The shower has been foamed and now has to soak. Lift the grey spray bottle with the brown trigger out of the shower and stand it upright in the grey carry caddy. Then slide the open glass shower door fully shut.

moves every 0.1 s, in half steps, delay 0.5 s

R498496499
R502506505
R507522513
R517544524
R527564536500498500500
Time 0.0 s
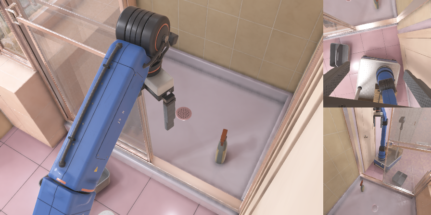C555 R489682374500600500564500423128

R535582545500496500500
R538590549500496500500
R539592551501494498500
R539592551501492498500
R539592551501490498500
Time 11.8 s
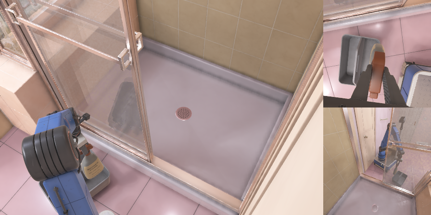C555 R388842428501600501565500424024

R500492500
hold
hold
hold
R500508500
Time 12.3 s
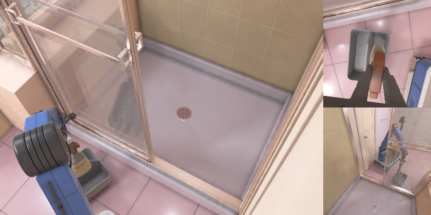C555 R376844431500600501564500423024

R501528498
R502556496
R501574494
R501592494
R503598495
R502602496
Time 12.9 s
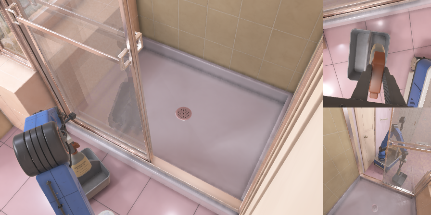C555 R376845431500600501564501423024

R502602496
R499600497
R501598498
R501586498
R501570498
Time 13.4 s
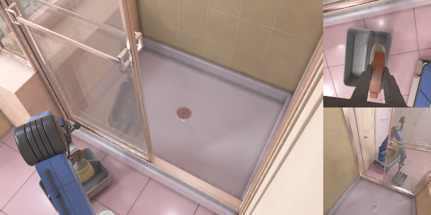C555 R377869431500600502564502423024

R498546499
R501530498
R501518498
R501514498
R498504499
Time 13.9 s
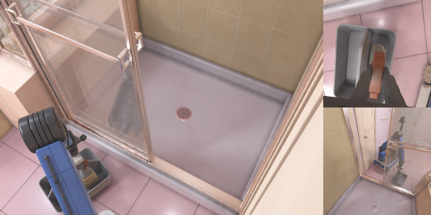C555 R377896430500600502564501423024

hold
hold
R501508498502500501521
hold
hold
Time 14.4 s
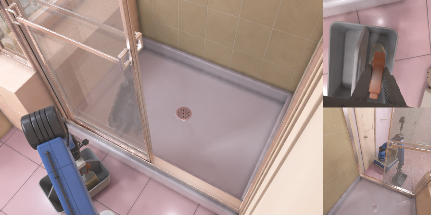C555 R377903430501600501564500423025

hold
hold
hold
R498484499
R498466499
R501438498
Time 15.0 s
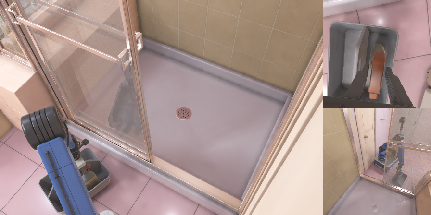C555 R377904430501600501564500423046

R501410498
R508390497499498497500
R517380497497494496500
R528378498497490496500
R537380499496484495500
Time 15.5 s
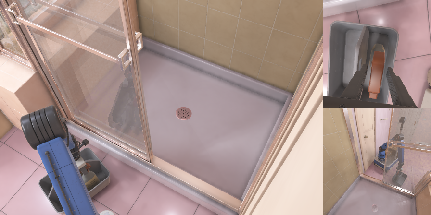C555 R377901430500600501564501423046

R548384498495478493500
R556388500494474490500
R563390501495472488500
R566392502493470487500
R565392504494470486500
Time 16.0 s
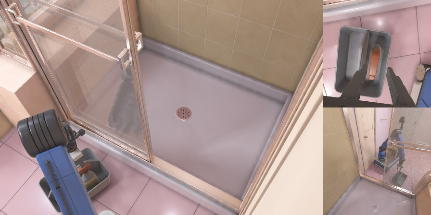C555 R380876430502600501567499426046

R560390506495470484500
R553386507497470483500
R549382509496470482500
R543380508497470480500
R539378511498470479500
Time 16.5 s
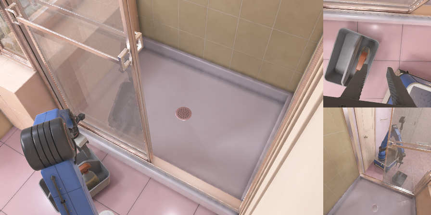C555 R394849430509600497581491443046

R536378509498470477500
R536376509498472474500
R533376510497472471500
R530376511497470471500
R529376513497470471500
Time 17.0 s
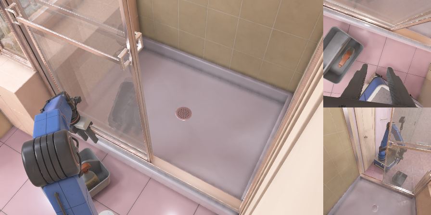C555 R408817432525597498592476469046

R529376513498470470500
R529380513497472467500
R528382512497472467500
R528384512495474466500
R526386511496476464500
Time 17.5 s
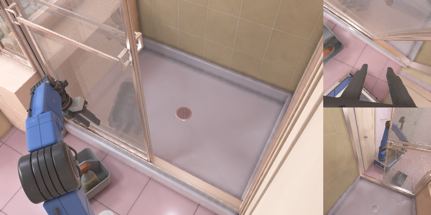C555 R417787435545589505589455494046

R523390512496476464500
R523392512496476464500
R525394513494476463500
R524396515494478463500
R524392515493478465500
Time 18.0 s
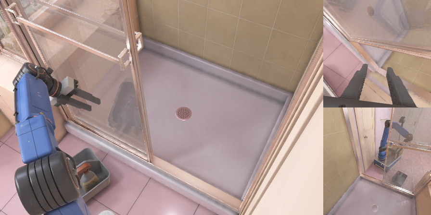C555 R424760439563576514575435514046

R527384514493480465500
R530384515493484470500
R532394516496490478500
R530418515497494487500
R526450511499496493500
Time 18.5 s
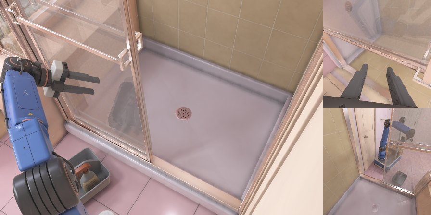C555 R431730442580553526545417532046

R518476509
hold
hold
hold
hold
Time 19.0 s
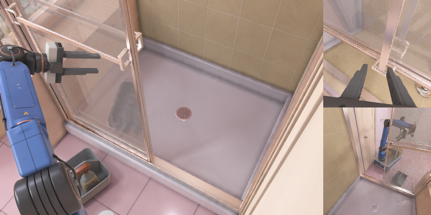C555 R438706446586540533525412541046

hold
hold
R500496496
hold
hold
